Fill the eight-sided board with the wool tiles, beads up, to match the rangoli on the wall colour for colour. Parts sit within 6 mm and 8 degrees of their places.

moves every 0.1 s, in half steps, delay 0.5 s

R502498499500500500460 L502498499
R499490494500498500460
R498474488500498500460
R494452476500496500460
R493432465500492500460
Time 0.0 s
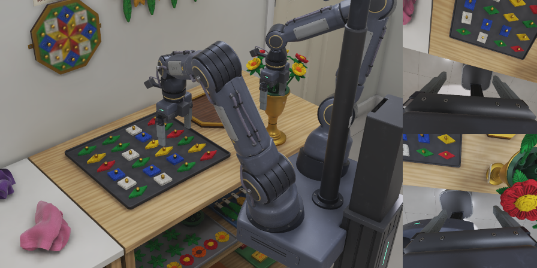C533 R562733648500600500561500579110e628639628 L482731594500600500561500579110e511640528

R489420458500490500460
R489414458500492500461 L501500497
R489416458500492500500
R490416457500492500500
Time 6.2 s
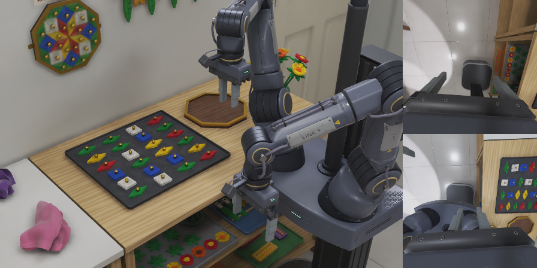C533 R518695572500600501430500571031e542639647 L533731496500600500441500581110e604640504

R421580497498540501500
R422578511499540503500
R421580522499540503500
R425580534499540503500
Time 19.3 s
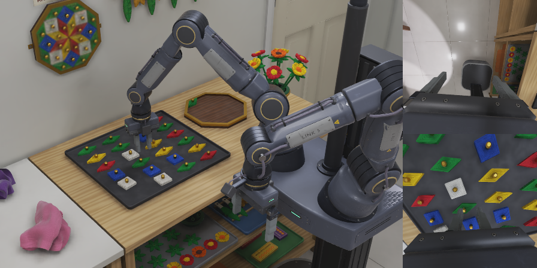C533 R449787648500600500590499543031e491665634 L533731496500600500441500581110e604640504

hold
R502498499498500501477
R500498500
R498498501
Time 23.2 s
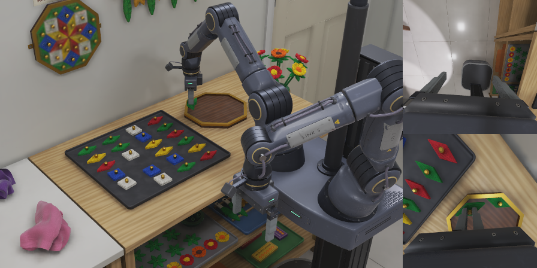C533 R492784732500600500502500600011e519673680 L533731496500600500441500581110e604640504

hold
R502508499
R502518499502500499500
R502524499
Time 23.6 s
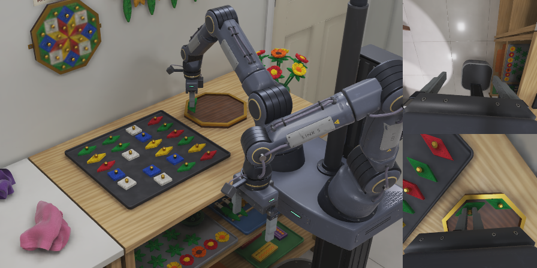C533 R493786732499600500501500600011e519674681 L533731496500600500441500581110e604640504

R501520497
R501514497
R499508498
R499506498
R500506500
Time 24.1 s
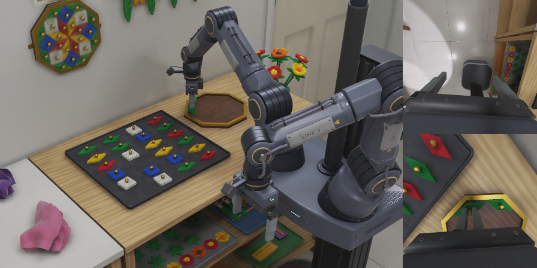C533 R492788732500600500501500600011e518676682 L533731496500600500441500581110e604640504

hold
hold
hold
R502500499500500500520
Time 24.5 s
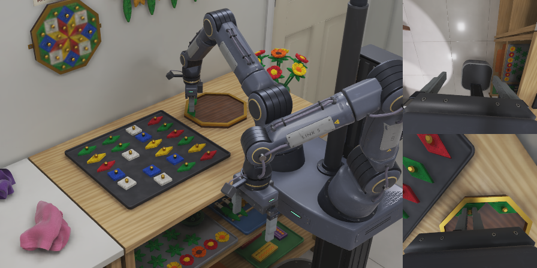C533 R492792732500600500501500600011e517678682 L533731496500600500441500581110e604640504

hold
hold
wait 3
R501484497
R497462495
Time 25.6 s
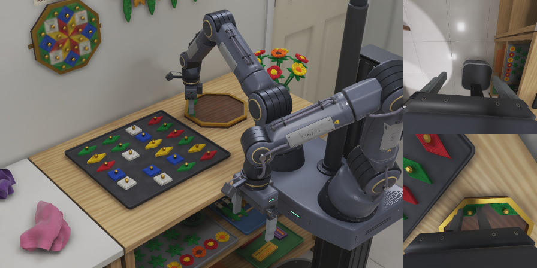C533 R492792732500600500501500600031e517678682 L533731496500600500441500581110e604640504

R417488415498492501500
R418496417500492500500
R417498418500494500500
R417498418500494500500
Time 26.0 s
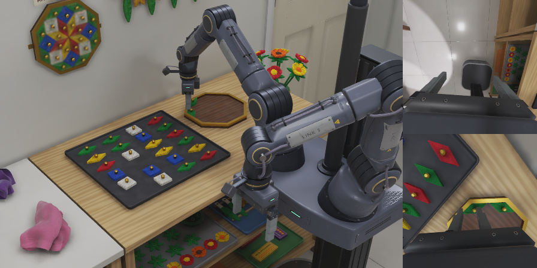C533 R483782724500600501500499600031e515670675 L533731496500600500441500581110e604640504

R416498416498494501500
R418500417500494500500
R417498418500494500500e463518470
R418500417500492500500
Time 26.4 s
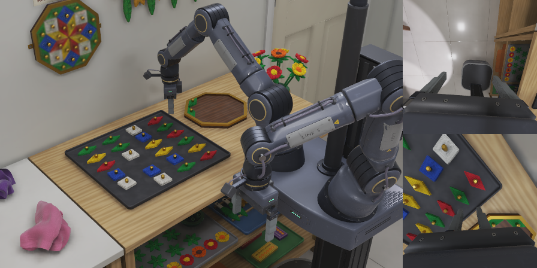C533 R468781709500600501495499600031e507669667 L533731496500600500441500581110e604640504

R417506418499492503500
R418514417499494503500
R431528433500494500500
R449544448
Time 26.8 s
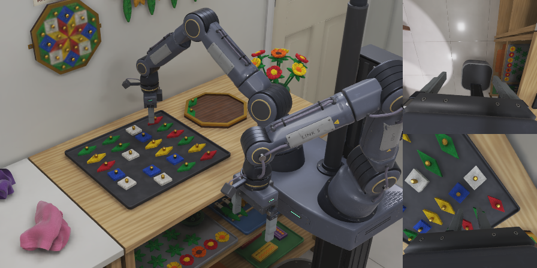C533 R448781690501600500491500600031e499671660 L533731496500600500441500581110e604640504

R472550470
R491542487
R499524498
hold
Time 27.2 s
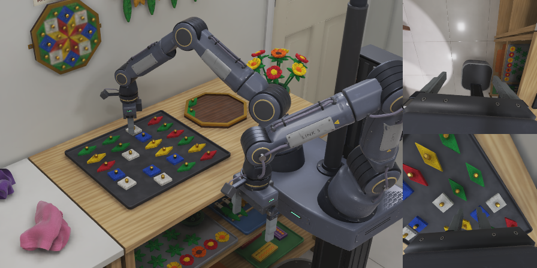C533 R431784674500600500486500599031e490678654 L533731496500600500441500581110e604640504

R503500501
hold
hold
R502498499500498500477
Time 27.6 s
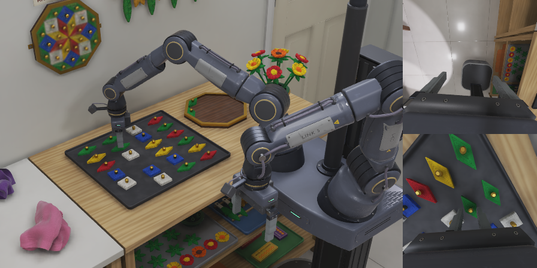C533 R427793670501600500485500599031e485686652 L533731496500600500441500581110e604640504

hold
hold
hold
R503496501
hold
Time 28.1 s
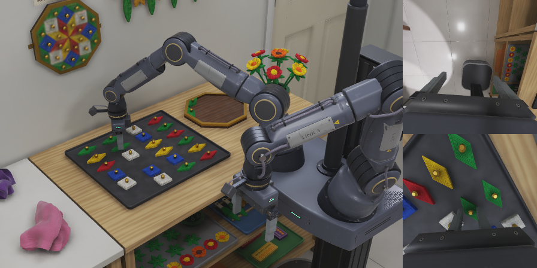C533 R427794670500600500485500599031e485686652 L533731496500600500441500581110e604640504

hold
hold
R503486501501500502496
R505462502
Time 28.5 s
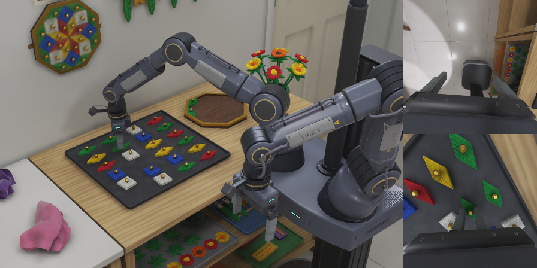C533 R427793670501600500484500599011e485686652 L533731496500600500441500581110e604640504

R518440513500508500500
R544432531500524500500
R569442551500536500500
R585462561498540501500
R594482565497540499500
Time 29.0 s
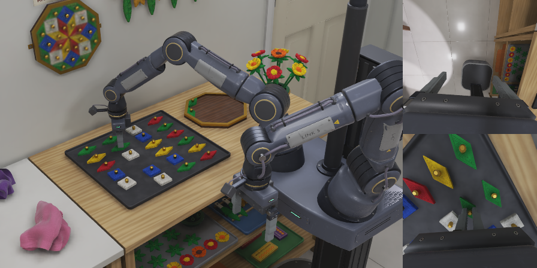C533 R427789671500600501484499599011e487683652 L533731496500600500441500581110e604640504

R597492566500538500500
R602496565500540500500
R603498564500540500500
R602498563500540500500
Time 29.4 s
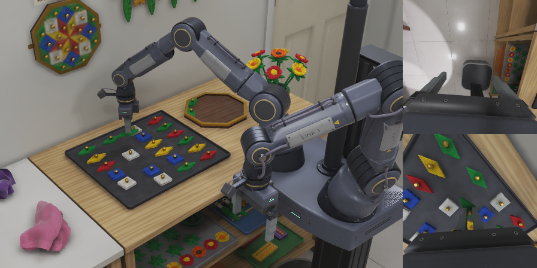C533 R441779681500600500509500600011e495671655 L533731496500600500441500581110e604640504

R604498562500540500500
R603498560499538498500
R602498558499538498500
R604500557500538500500
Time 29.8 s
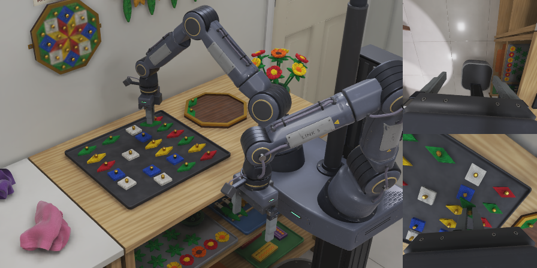C533 R462779694500600500537500593011e504665659 L533731496500600500441500581110e604640504

R606500556502540499500
R601502552502540499500
R590508544500540500500
R568516533500530500500
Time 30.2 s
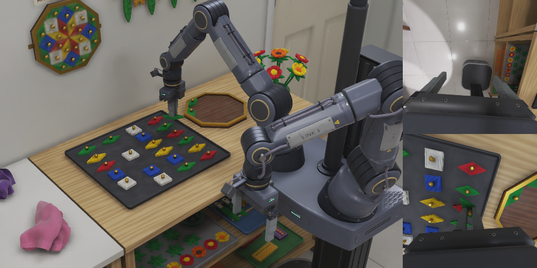C533 R483779706500600499561500579011e511662663 L533731496500600500441500581110e604640504

R542526518500516500500
R517526507
R507520501
R502510499
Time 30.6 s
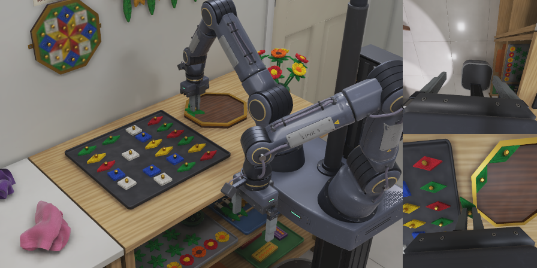C533 R502780716500600500581500559011e517661668 L533731496500600500441500581110e604640504

hold
hold
hold
R504510498
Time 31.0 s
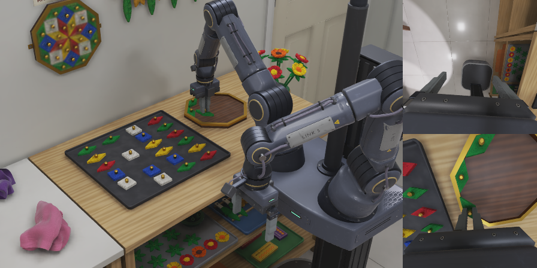C533 R506785718500600500583500556011e518664671 L533731496500600500441500581110e604640504

R504522495
R504526495500498500500
R504520498
R501514497
R500508496
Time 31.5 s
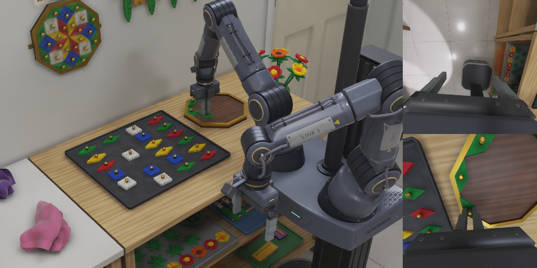C533 R506786717500600500583500556011e517665672 L533731496500600500441500581110e604640504

R500506496
R501506497
hold
hold
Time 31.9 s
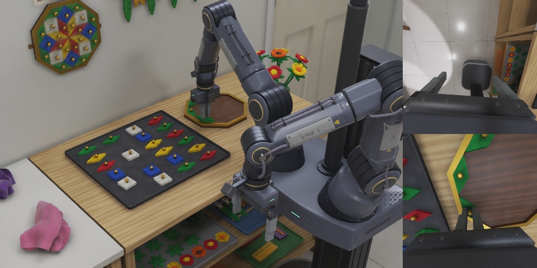C533 R506791717500600500582500557011e516668674 L533731496500600500441500581110e604640504

hold
R502498499501500502520
hold
hold
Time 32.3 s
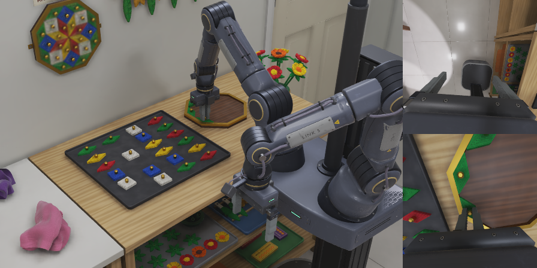C533 R506792716500600500582500557011e516669674 L533731496500600500441500581110e604640504

hold
hold
hold
R504486498
R502462495
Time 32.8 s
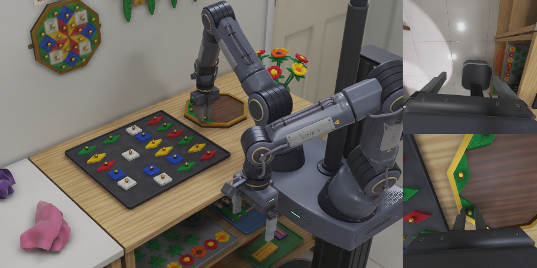C533 R505792716500600500582500557031e516668674 L533731496500600500441500581110e604640504

R491446475499498498500
R474444444497492499500
R459460415496484497500
R452476399496476497500
R450496395495472496500
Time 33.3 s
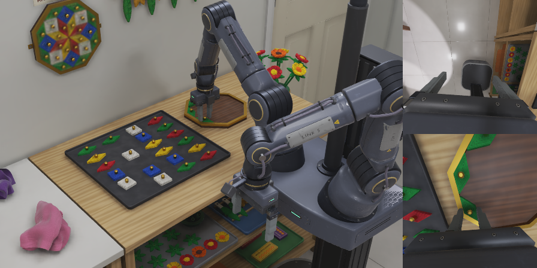C533 R505788716500600500582500557031e517666673 L533731496500600500441500581110e604640504

R451510397495470496500
R459528413496474497500
R472546436496480497500
R484552463497486499500e468532513
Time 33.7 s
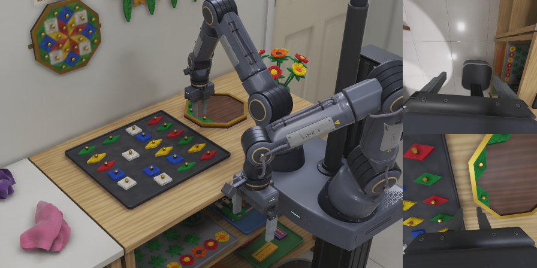C533 R498781701501600499576500565031e516658662 L533731496500600500441500581110e604640504

R494544485e477530517
R501528497e487520514
R503510501500500500500e495510507
hold
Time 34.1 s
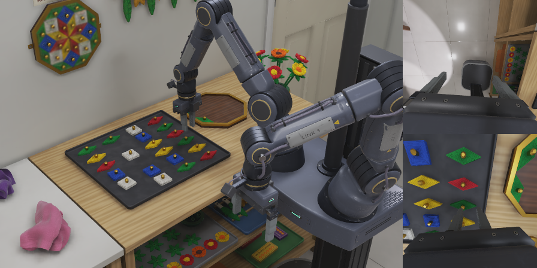C533 R488788683505600496562500579031e510659658 L533731496500600500441500581110e604640504

R502498499
hold
R502498499500500500477
hold
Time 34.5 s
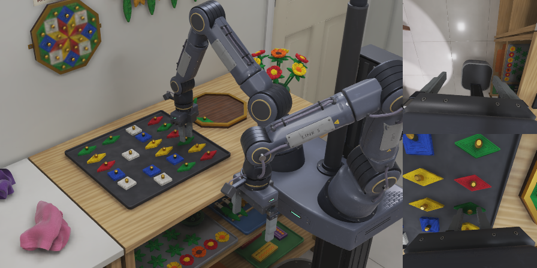C533 R488793682505600496560500580031e507663660 L533731496500600500441500581110e604640504

R503498501
hold
hold
hold
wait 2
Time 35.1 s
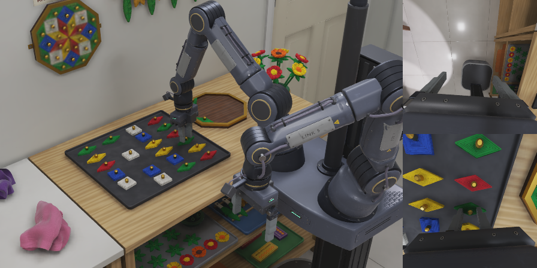C533 R488793681505600496560500580031e507663660 L533731496500600500441500581110e604640504

R503486501500500500496
R504464500
R516444512500504500500
R537434530500508500500
R559442550500514500500
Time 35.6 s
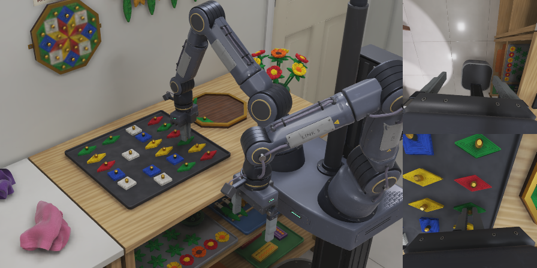C533 R488793682505600496560500580011e507663660 L533731496500600500441500581110e604640504

R573462563500522500500
R580480572500526500500
R584490575500526500500
R584496575500526500500
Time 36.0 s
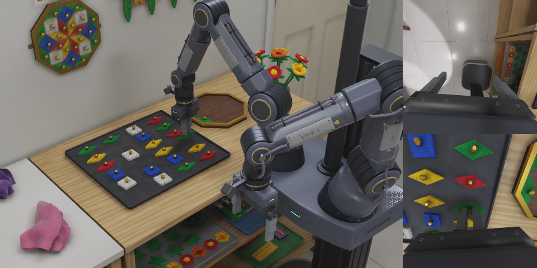C533 R492782686505600496563500577011e513656658 L533731496500600500441500581110e604640504

R586502574502528499500
R579506571502524499500
R570510562500520500500
R550516546500512500500
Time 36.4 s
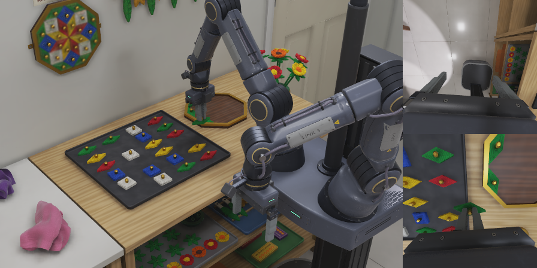C533 R506778698504600495574500567011e520654661 L533731496500600500441500581110e604640504

R529526525
R512526509
R505520502
R502510499
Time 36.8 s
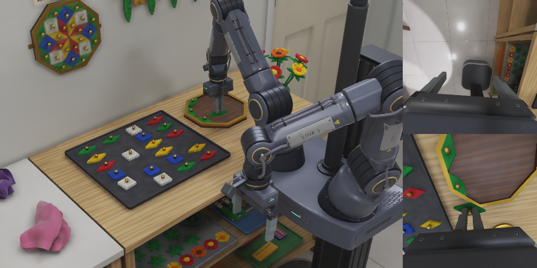C533 R522779712503600495585500553011e523658669 L533731496500600500441500581110e604640504

hold
hold
R502498499
hold
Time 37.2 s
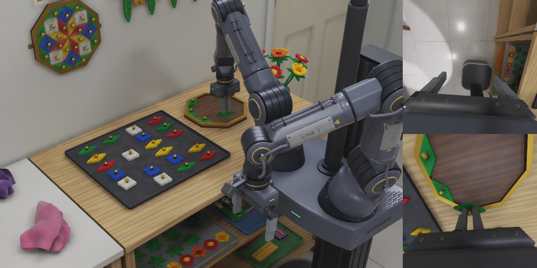C533 R526785716504600495586500551011e523662673 L533731496500600500441500581110e604640504

R502504499
R502518499
R502526499
R503524501501500502500
R504516498
R504510495
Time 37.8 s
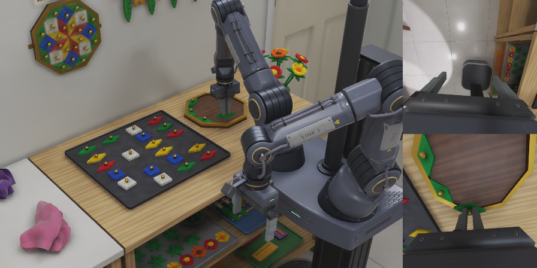C533 R526785716504600495586500551011e523663674 L533731496500600500441500581110e604640504

R504506495
R503506496
R502506499
hold
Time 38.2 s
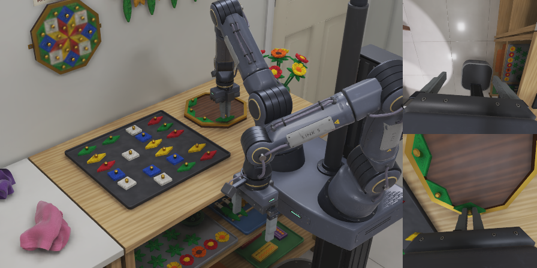C533 R526790716503600495586500551011e523666676 L533731496500600500441500581110e604640504

hold
hold
R502498499500500500520
hold
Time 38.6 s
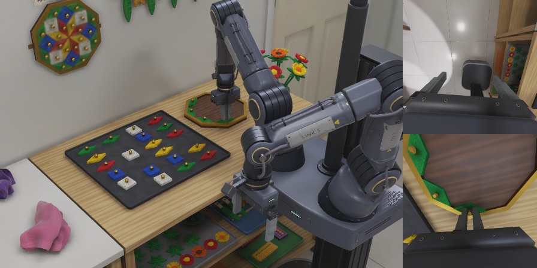C533 R526792715503600495586500551011e523667677 L533731496500600500441500581110e604640504

hold
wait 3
R501486497
R498464496
R477450495498500501500
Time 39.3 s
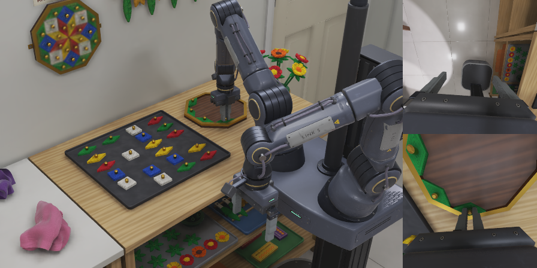C533 R526792715503600495586500551023e523667677 L533731496500600500441500581110e604640504

R442448490497498499500
R412460484496498497500
R396476481495496496500
R392488481493494495500
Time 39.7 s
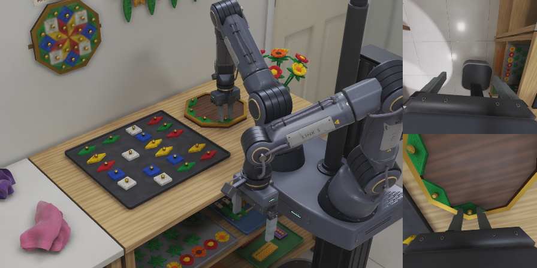C533 R526791715503600495586500551031e523665676 L533731496500600500441500581110e604640504

R389494481493494495500
R393498479494496497500
R393500479494496497500
R395506479494494497500
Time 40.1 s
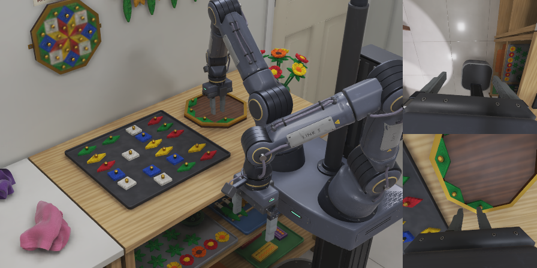C533 R510781712505600493585500552031e518662669 L533731496500600500441500581110e604640504

R394516480494494497500
R411530482494494497500
R436544487495496498500
R467546493497498499500
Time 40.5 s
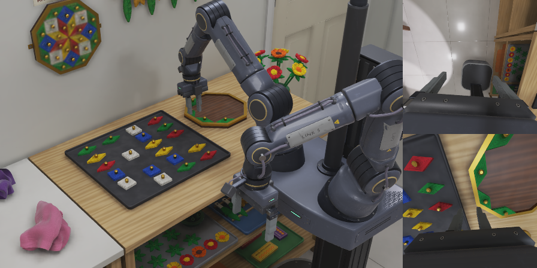C533 R487781709509599488583500556031e508667667 L533731496500600500441500581110e604640504

R487538498
R498524501
hold
hold
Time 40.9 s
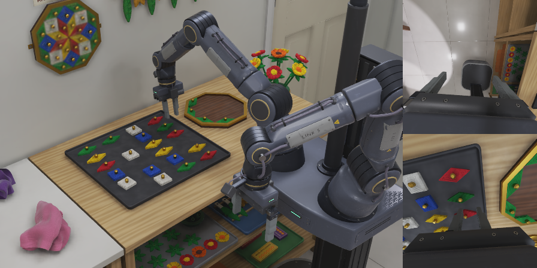C533 R469787705512598484581500559031e499679667 L533731496500600500441500581110e604640504

hold
R504498498500500500477
hold
hold
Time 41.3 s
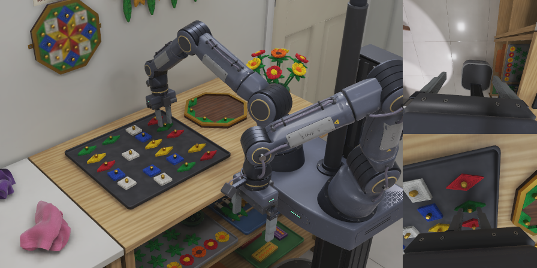C533 R467793705512598484581500559031e497684668 L533731496500600500441500581110e604640504

hold
hold
hold
R503486501
R504464503498500501496
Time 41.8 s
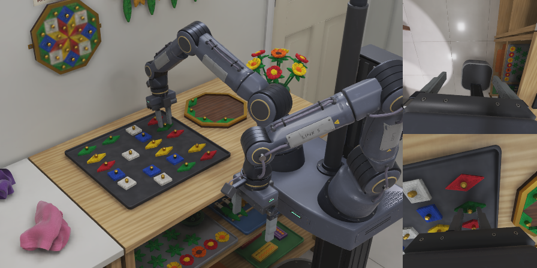C533 R467793705512598484581500559016e497684668 L533731496500600500441500581110e604640504

R521442509500498500500
R547432524500494500500
R575442534500490500500
R596460543500486500500e551460518
R607480542500482500500
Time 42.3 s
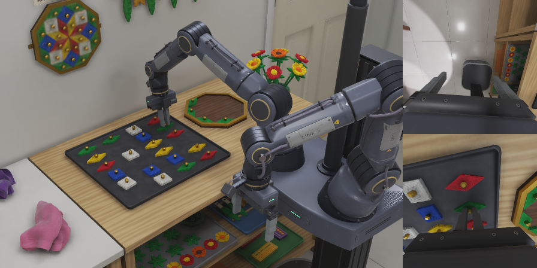C533 R467791705512598483581500559011e497682668 L533731496500600500441500581110e604640504

R611492540500482500500
R612496539500482500500
R611498537499482498500
R613500536499480498500
